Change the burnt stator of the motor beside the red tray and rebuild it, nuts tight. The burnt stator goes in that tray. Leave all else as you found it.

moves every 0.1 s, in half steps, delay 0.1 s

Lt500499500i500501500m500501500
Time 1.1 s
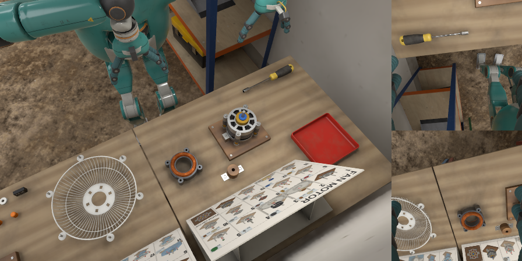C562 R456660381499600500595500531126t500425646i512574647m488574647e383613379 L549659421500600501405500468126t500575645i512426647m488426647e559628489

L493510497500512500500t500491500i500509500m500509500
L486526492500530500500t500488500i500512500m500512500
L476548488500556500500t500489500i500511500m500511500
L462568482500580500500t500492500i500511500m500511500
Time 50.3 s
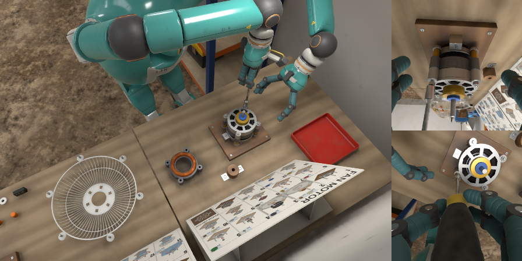C562 R537668381500600500446500416015t500483645i512515645m488516646e464607362 L557697381450582473548500412105t500561646i512440647m488439647e582637470

R500508500
hold
R500502500
hold
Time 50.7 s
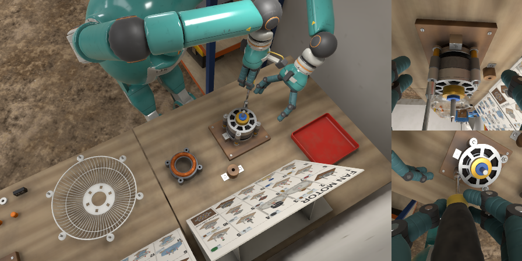C562 R537669381500600500446500416015t500483645i512515645m488516646e464607361 L557697381450582473548500412105t500561646i512440647m488439647e582637470

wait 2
R498500500500454500500
R498498500500408500500e501516486
R500500498500392500500
R500500498500390500500
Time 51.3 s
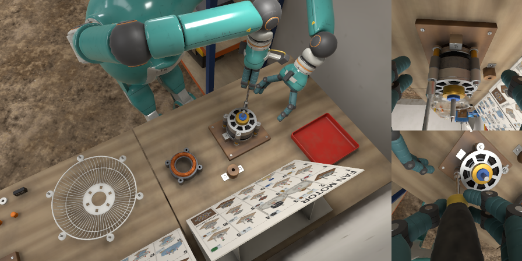C562 R536669381500600500476500403015t500483645i512515645m488516646e465609360 L557697381450582473548500412105t500561646i512440647m488439647e582637470

R500500498500390500500e503522485
R500500498500388500500
R500498498500388500500
R500498498500388500500e504520489
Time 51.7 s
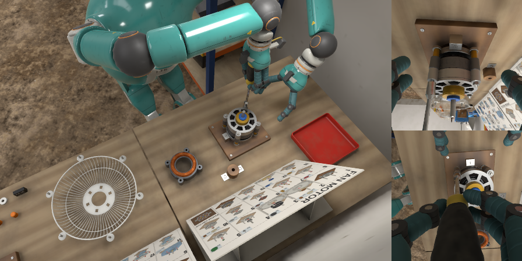C562 R536669381500600500555500417015t500483645i512515645m488516646e466614356 L557697381450582473548500412105t500561646i512440647m488439647e582637470

R500500498500390500500
R500500500498388500500
R502500500498388500500e505518493
R502500500500388500500
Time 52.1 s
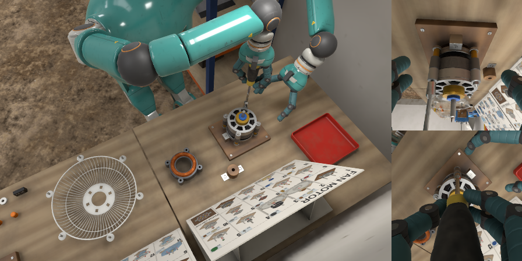C562 R536669381500600500599500485015t500483645i512515645m488516646e467619354 L557697381450582473548500412105t500561646i512440647m488439647e582637470

R502500498500388500500e503516493
R502500500500390500500
R502500502498388500500
R502500502498388500500e504514497
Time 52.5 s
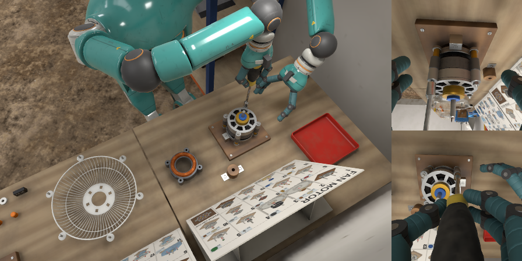C562 R537669380500600500578500562015t500483645i512515645m488516646e468623353 L557697381450582473548500412105t500561646i512440647m488439647e582637470

R500500500500388500500
R502498500500388500500
R502500502500388500500e506514499
R500500502500388500500
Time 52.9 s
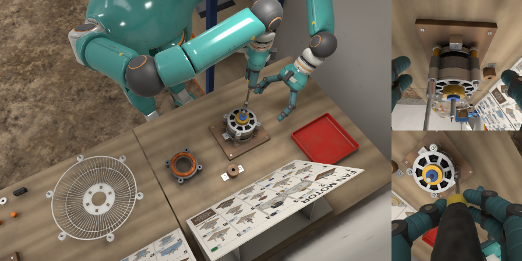C562 R537669380500600500506500600015t500483645i512515645m488516646e470627352 L557697381450582473548500412105t500561646i512440647m488439647e582637470

R500500502498390500500
R500500502498396500500e502508500
R500500502500434500500
R500498500500476500500
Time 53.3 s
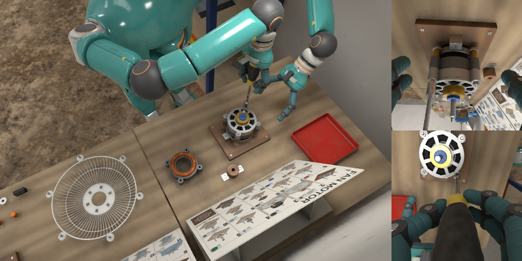C562 R537669381500600500432500573015t500483645i512515645m488516646e471629352 L557697381450582473548500412105t500561646i512440647m488439647e582637470

R500498500500496500500
R500498500
hold
hold
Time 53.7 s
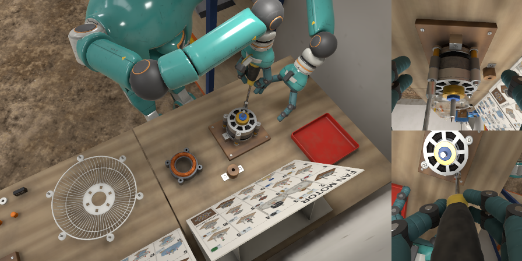C562 R537669381500600500424500565015t500483645i512515645m488516646e471629352 L557697381450582473548500412105t500561646i512440647m488439647e582637470

hold
R500496500
R500494500e496488503
R500492502e495482505
R500490500e495482505
R500488500
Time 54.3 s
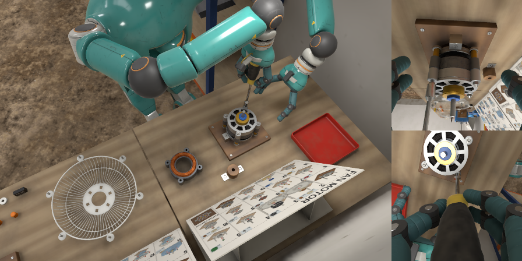C562 R537668381500600500424500565015t500483645i512515645m488516646e471627353 L557697381450582473548500412105t500561646i512440647m488439647e582637470

R500486500500508500500
R501492496500548500500
R504496489500590500500e494486503
R506500487500612500500e492484503
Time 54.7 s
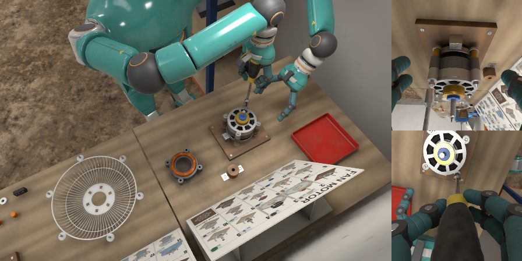C562 R538666381500600500435500576015t500483645i512515645m488516646e470625353 L557697381450582473548500412105t500561646i512440647m488439647e582637470

R506498487500616500500e492486503
R506500487502616500500e494486503
R506498487502616500500e495484505
R507498484500616500500e497486507
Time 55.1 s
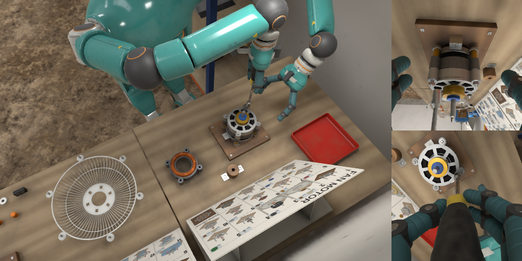C562 R539666378500600500514500599015t500483645i512515645m488516646e469622354 L557697381450582473548500412105t500561646i512440647m488439647e582637470

R507500482500616500500e497490505
R509498480500616500500e497488507
R510498478500616500500e500486510
R512496477500616500500e500486512
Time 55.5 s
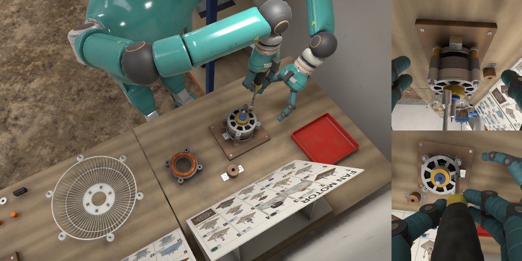C562 R540666374500600500585500553015t500483645i512515645m488516646e469619356 L557697381450582473548500412105t500561646i512440647m488439647e582637470

R510498478502616500500e502488510
R511500480502616500500e502490510
R511498484500616500500e504490513
R508500486500616500500e508496509
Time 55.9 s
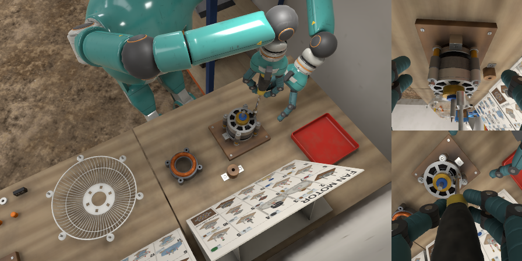C562 R543665369500600500595500470015t500483645i512515645m488516646e469616358 L557697381450582473548500412105t500561646i512440647m488439647e582637470

R506500489500616500500e503496508
R506498491500616500500e502492510
R507498493500616500500e504490513
R508498490500616500500e504492513
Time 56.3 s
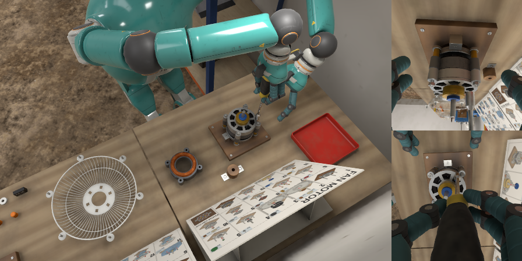C562 R544666366500600500539500408015t500483645i512515645m488516646e470615360 L557697381450582473548500412105t500561646i512440647m488439647e582637470

R506500491500612500500e504492513
R505498493500596500500e502488514
R502500498500576500500
R502498500500554500500
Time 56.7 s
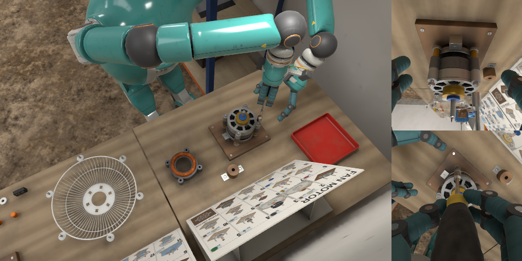C562 R546665365500600500461500408015t500483645i512515645m488516646e471613363 L557697381450582473548500412105t500561646i512440647m488439647e582637470

R500500502500534500500
R500500500500516500500
hold
hold
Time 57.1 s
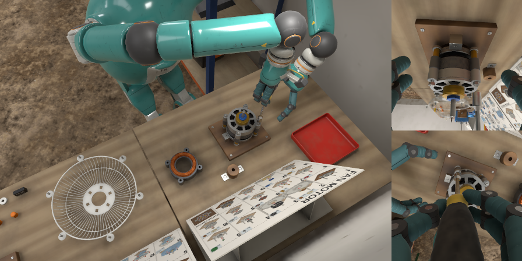C562 R546665365500600500436500423015t500483645i512515645m488516646e471613364 L557697381450582473548500412105t500561646i512440647m488439647e582637470

hold
hold
R500508500500502500500
R500516500500504500500
R500516500500504500500
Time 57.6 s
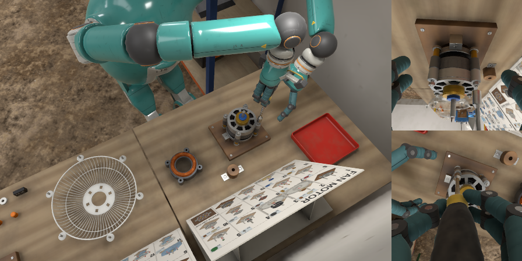C562 R546667365500600500435500424015t500483645i512515645m488516646e471613364 L557697381450582473548500412105t500561646i512440647m488439647e582637470

R500510500
R500508500
R500506500
R500504500
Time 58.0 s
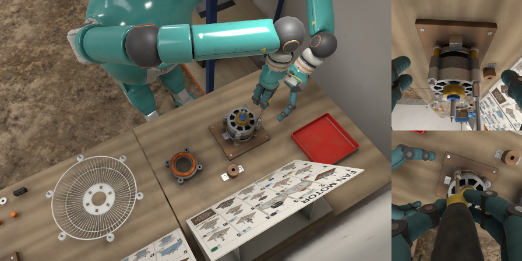C562 R546669365500600500434500425015t500483645i512515645m488516646e471614363 L557697381450582473548500412105t500561646i512440647m488439647e582637470

R500504500
hold
hold
hold
R500498500500452500500
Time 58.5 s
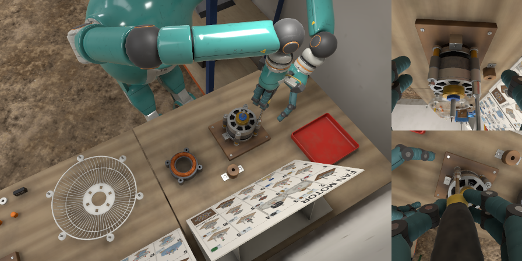C562 R546670365500600500434500425015t500483645i512515645m488516646e471614362 L557697381450582473548500412105t500561646i512440647m488439647e582637470

R498498500500404500500e498510490
R498500498500384500500
R498500498500384498500e500510488
R498500498500384500500
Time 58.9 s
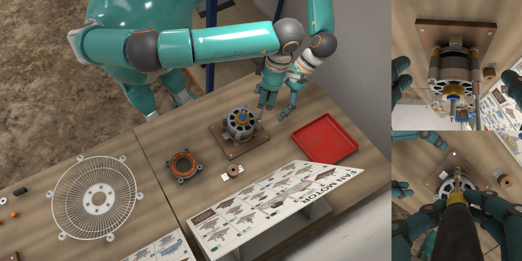C562 R546670364500600500485500401015t500483645i512515645m488516646e471616361 L557697381450582473548500412105t500561646i512440647m488439647e582637470

R500500498500384500500
R502500498500382500500e503516491
R500500498500382500500
R500500500500382500500e501510496
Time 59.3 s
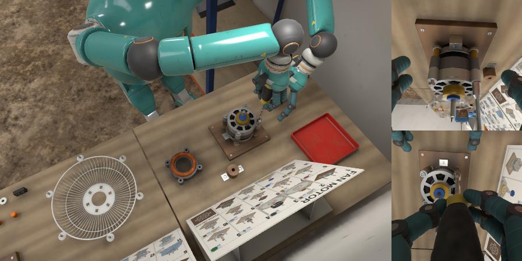C562 R546670364500600500574500432015t500483645i512515645m488516646e472620358 L557697381450582473548500412105t500561646i512440647m488439647e582637470

R500500500500384498500
R502498500498384498500
R502500498500384500500e503514495
R502500500500382500500
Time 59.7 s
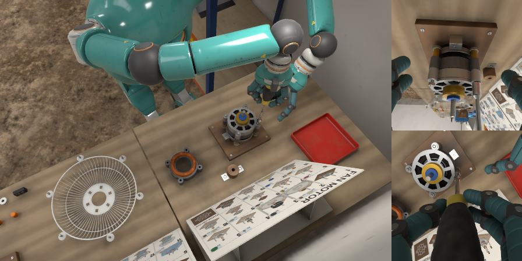C562 R546670364500600500599500512015t500483645i512515645m488516646e472623357 L557697381450582473548500412105t500561646i512440647m488439647e582637470

R502500500500382500500
R502500500500382500500e502508500
R502500502500384500500
R500498502498384498500
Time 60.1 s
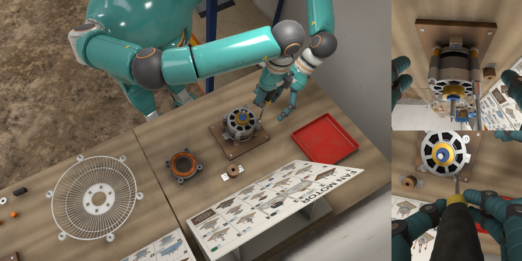C562 R546670364500600500563500578015t500483645i512515645m488516646e473625356 L557697381450582473548500412105t500561646i512440647m488439647e582637470

R500500502500382498500
R500500500500382500500i500481491m500481492e504506499
R502500502500384500500
R500500502500384500500
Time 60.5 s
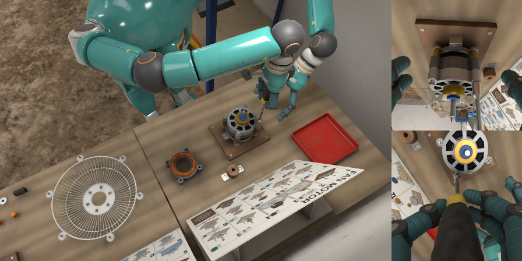C562 R546670364500600500481500598015t500483645i512515645m488516646e474627356 L557697381450582473548500412105t500561646i512440647m488439647e582637470

R500500502500384500500e502508500
R500500502498382500500 L500500500
R498498502498390498500
R498500502500432500500
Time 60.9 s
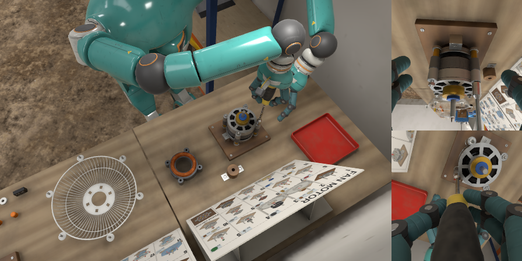C562 R547670364500600500413500549015t500483645i512515645m488516646e475629356 L557697381450582473548500412105t500561646i512440647m488439647e582637470

R500500500500476500500
hold
hold
R500492500
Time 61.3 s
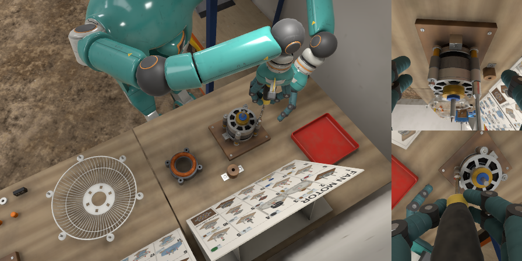C562 R546670364500600500402500520015t500483645i512515645m488516646e475630355 L557697381450582473548500412105t500561646i512440647m488439647e582637470

R500484500500508500500
R500486500500550500500e497484507
R500494500500594500500e497486505
R500498498502616500500
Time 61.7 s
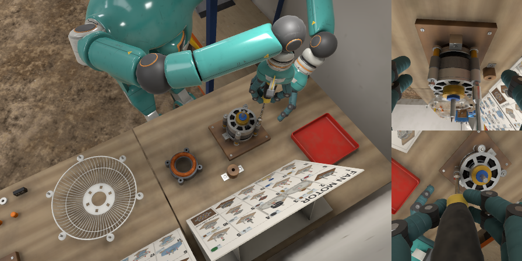C562 R546668364500600500406500535015t500483645i512515645m488516646e475628356 L557697381450582473548500412105t500561646i512440647m488439647e582637470

R502500498502620500500e498490502
R500500498500620500500
R500498498500618500500
R498500498502620500500e496490501
